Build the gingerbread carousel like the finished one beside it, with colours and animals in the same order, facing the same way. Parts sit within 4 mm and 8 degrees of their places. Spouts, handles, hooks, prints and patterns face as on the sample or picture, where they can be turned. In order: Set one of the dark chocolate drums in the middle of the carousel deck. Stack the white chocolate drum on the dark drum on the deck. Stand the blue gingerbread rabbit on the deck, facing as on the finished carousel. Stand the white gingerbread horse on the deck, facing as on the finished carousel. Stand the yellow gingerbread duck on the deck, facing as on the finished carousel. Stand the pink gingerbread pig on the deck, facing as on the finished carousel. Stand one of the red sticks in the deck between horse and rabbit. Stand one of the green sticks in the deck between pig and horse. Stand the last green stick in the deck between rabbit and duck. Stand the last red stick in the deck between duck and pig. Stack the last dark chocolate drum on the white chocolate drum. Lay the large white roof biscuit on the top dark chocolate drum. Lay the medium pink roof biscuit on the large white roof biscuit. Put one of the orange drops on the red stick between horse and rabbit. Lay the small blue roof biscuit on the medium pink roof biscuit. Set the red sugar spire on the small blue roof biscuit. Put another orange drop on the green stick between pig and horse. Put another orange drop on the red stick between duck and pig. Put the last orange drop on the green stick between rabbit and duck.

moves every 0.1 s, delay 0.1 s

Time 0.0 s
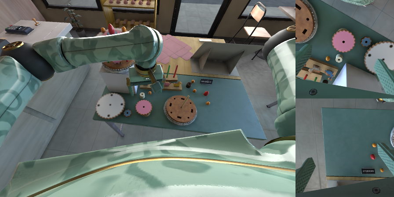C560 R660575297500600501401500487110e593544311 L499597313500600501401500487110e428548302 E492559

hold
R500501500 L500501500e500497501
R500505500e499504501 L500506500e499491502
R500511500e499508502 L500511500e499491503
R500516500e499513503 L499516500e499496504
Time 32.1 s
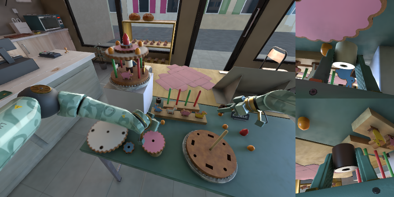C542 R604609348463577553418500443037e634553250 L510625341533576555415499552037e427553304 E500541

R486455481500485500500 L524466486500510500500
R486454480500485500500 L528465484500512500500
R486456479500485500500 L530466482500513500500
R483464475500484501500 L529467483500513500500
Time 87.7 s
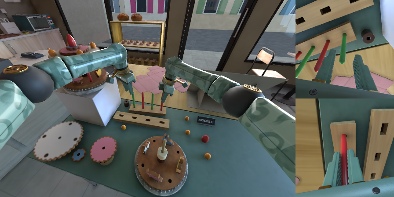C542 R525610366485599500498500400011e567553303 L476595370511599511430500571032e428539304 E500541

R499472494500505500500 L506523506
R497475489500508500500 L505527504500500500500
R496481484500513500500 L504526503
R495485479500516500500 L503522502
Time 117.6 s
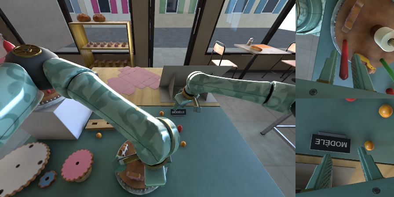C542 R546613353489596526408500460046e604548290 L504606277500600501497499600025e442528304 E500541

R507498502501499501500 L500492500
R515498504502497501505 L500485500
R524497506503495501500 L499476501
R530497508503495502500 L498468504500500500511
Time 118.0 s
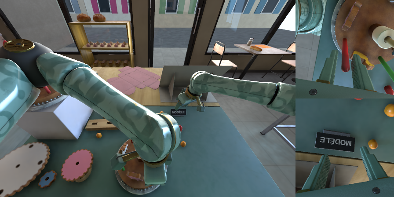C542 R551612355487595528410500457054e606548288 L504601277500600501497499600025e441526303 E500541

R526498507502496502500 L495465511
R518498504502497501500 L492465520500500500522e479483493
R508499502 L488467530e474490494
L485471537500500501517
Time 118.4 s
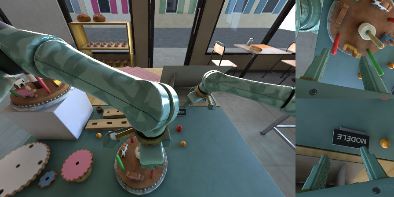C542 R561612357483594530412500452054e612550283 L502586283501600501497499600053e434517301 E500541

L483480543
L483488546501500500517
L481495548
L480499548501500500515
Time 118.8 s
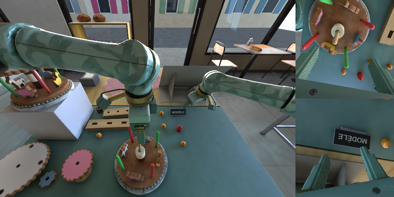C542 R561612357483594530412500452054e612550283 L495578303501600501497499600087e423516299 E500541

L481500547
L484500543500500501506
L488500532
L492501520501500500500
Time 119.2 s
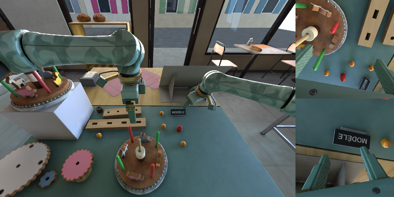C542 R561612357483594530412500452054e612550283 L487578322500600501497499600108e418521299 E500541

R500499499 L496500509
L499500502
hold
hold
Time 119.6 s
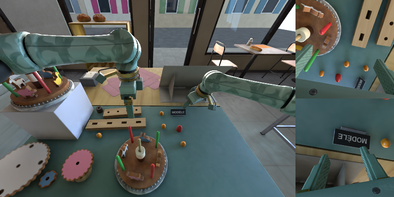C542 R561612357483594530412500452054e612550283 L486578326500600501497499600108e418523299 E500541

hold
hold
B500500503
B500500512
B500500523
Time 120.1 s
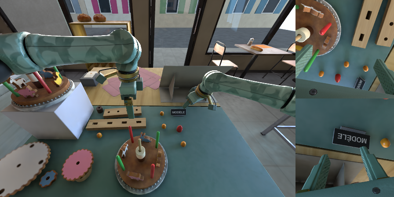C542 R561612357483594530412500452054e613550283 L486578326500600502497498600108e418523300 E500541

B500500534
B500500545
B500500555
B499500562
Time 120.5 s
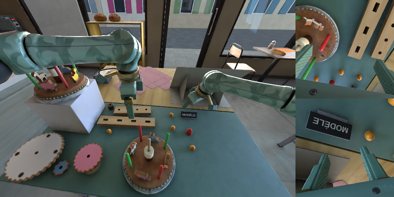C542 R561612357483594530412500452054e614550281 L486578326500600502497498600108e420523301 E500541

B499500568
B500500574
B500500577
B500500578
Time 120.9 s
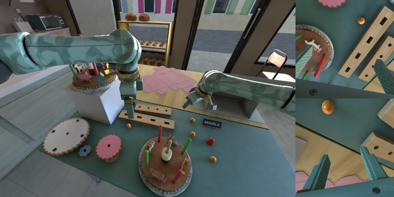C542 R561612357483594530412500452054e615550280 L486578326500600502497498600108e421523302 E500541

B500500577
B499500575
B499500571
B500500565
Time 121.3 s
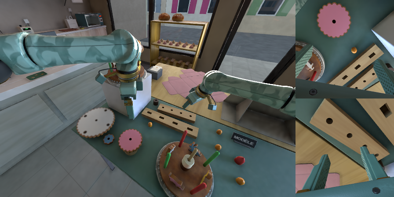C542 R561612357483594530412500452054e614550280 L486578326500600502497499600108e420523302 E500541

B500500558
B500500549
B500500539
B500500528
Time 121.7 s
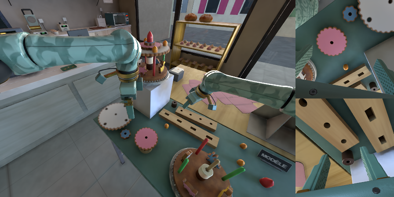C542 R561612357483594530412500452054e614550281 L486578326500600502497498600108e419523301 E500541

B500500517
hold
hold
hold
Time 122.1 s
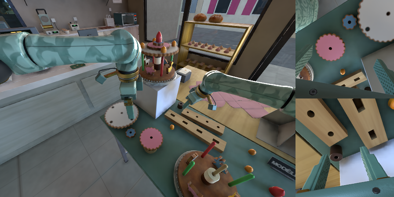C542 R561612357483594530412500452054e612550283 L486578326500600502497498600108e418523299 E500541

hold
hold
R500502504
R500506510
R500510518
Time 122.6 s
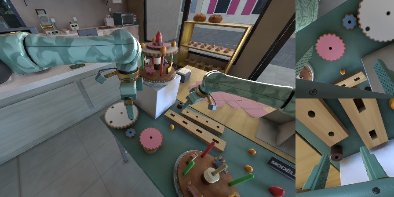C542 R561612358483594530412500452054e612550284 L486578326500600502497498600108e418523300 E500541

R499513525
R499515527
R500515526
R500512521
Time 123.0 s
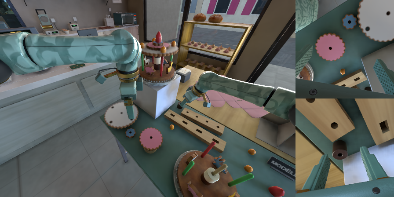C542 R561618368483594530412500452054e604554289 L486578326500600502497498600108e418523299 E500541

R500507514
R500503506
hold
hold
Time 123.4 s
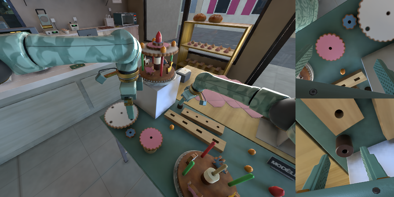C542 R561622374483594530412500452054e598557292 L486578326500600502497498600108e418523299 E500541

R499502501
R498506504
R497512506
R497517507
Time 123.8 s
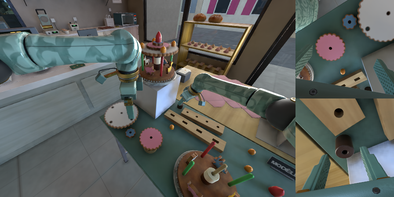C542 R561624376484594530412500452054e597558293 L486578326500600502497498600108e418523299 E500541

R497519506
R496517505
R497511503
R499506502
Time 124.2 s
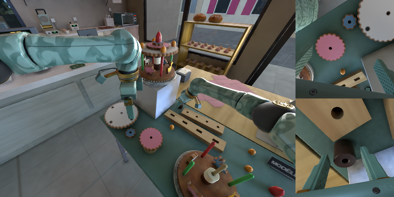C542 R559632378484594530412500452054e591562295 L486578326500600502497498600108e418523299 E500541

hold
hold
hold
R500500500500500500481
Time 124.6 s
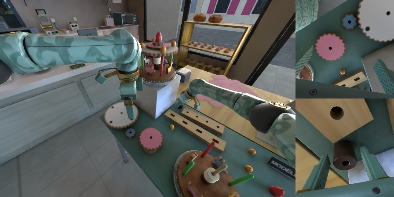C542 R559633379484594530412500452054e589563295 L486578326500600502497498600108e418523299 E500541

hold
hold
R500499499500500500497
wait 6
R500494499 L498501500499498500500
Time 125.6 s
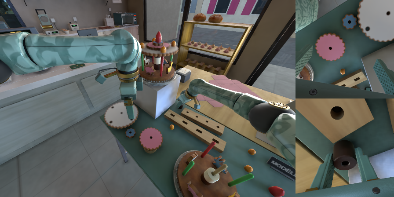C542 R559633379484594530412500452037e589563295 L486578326500600502497498600108e418523299 E500541

R499488498 L495502500497495500500
R496479494500502500500 L490504500494491499500
R492471487500503500500e518480497 L487506501492487499500
R487467478500505500500 L486507502492485498500
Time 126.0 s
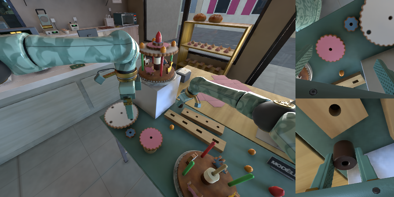C542 R558628378484594531412500453037e592561295 L483579326501600497490503599108e416523299 E500541

R483465471500507500500 L486508502491485498500
R481464467500508500500 L485508501491485497500
R480464466499508500500 L486507502492485497500
R479465465499508500500 L486507502492485496500
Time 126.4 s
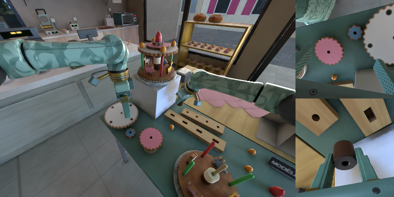C542 R551614367487594532408500462037e601550292 L477583327506599484468517593108e412526298 E500541

R479465465499508500500 L487507502491484496500
R479465465500508500500 L486507503492484495500
R480464465500508500500 L486507503492484495500
R479464465499508500500 L487507503492485494500
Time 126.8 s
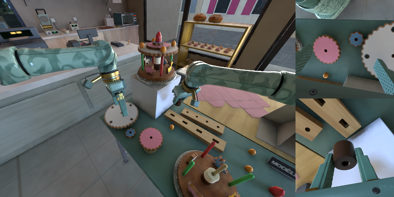C542 R542599352491594533404500473037e604540290 L471586329517595474449531580108e406530297 E500541

R479465465499508500500 L487507504493485494500
R479465465499508500500 L487508504494485494500
R479465465499508500500 L487507504494484493500
R480466467500508500500 L488506503494484492500
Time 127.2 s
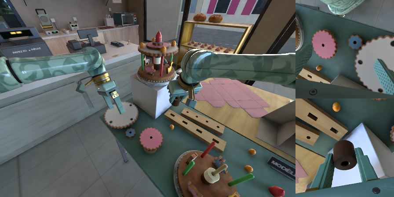C542 R533584337495594534401500485037e602527290 L466590331532590470436544562108e399534294 E500541

R481468469500508500500 L488506504495485492500
R486476476499506500500 L488507505496485492500
R491484484499504500500 L487507505496485492500
R496492492 L487506506496484492500
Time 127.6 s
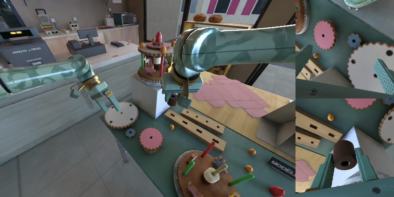C541 R525571325498594534400500496037e596514289 L460593333550582472429557542108e392540289 E500541

L487506506496484491500e484516486
L488506506497485491500e484518484
L487507506498485491500e484518482
L487506506498484491500e485518482
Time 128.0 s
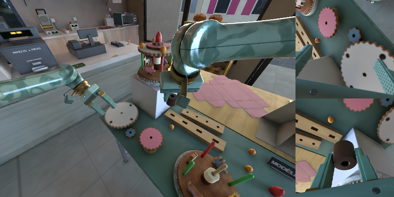C542 R524569323499594534400500498037e595512288 L455596336566573481430568521108e384546283 E500541

L487506507499484490500e486518481
L487506507500485490500e487518480
L486506507500485491500e488518480
L486506507500484491500e489517479
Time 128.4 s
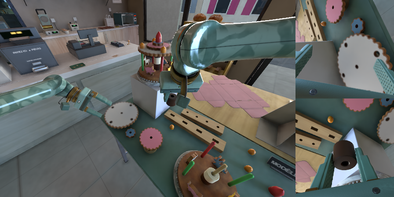C542 R524569323499594534400499498037e595512288 L449599339578562496438578504108e378554275 E500541

L486506508501484490500e490516479
L486505508502485490500e491514479
L486505508502485491500e492514480
L485505508502485491500e493513480
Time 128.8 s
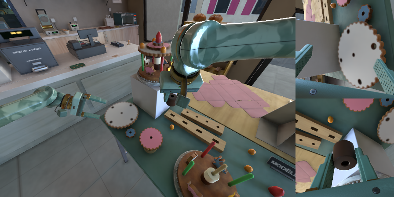C542 R524569323499594533400499498037e595512288 L443602343585550516451587492108e374561266 E500541

L486505507503486492500e495513481
L489504505503489494500e497510485
R500499499 L493503503502493497500e498507491
hold
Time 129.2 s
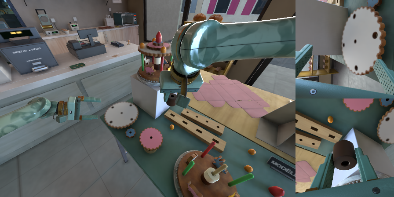C542 R524569323499594534400499498037e595512288 L437604346585539535463592486108e371567259 E500541

L499500500500499499500
hold
hold
hold
